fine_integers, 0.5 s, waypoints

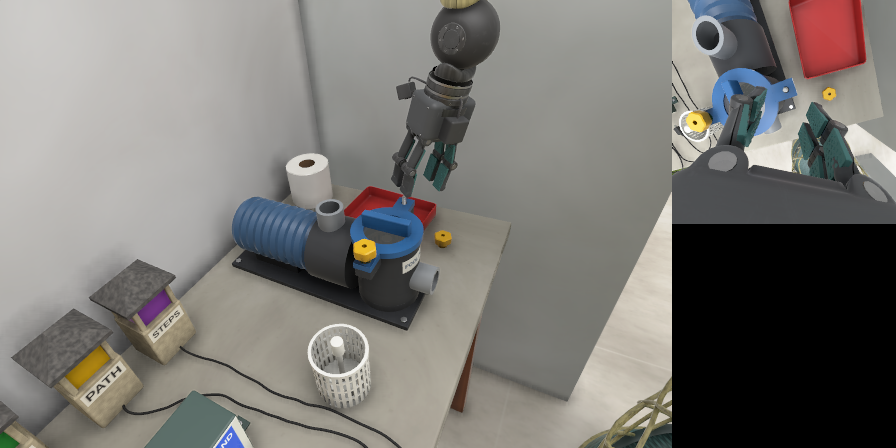R 481 -484 225, 20 -11 -97, -97 -14 -19, 54. Base. Camera 737 41 596, -15 -77 -62, -96 27 -11
48124,-48424,22505,-23083,20305,-3539,5426,0,0,0

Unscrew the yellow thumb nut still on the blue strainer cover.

59279,-41078,23533,-21123,23108,-575,5429,0,0,1
